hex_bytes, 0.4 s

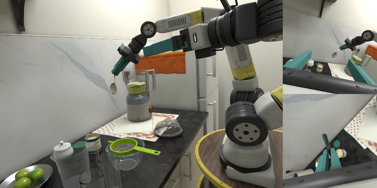R -139 68 882, -70 69 15, 66 55 51, 9. L 61 -12 494, -69 12 71, 71 -6 70, 110. Camera 459, -2 22 98, 99 10 0

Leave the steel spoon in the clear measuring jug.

4A754E9EF7965C7643FFF7FF7FC804800800800000
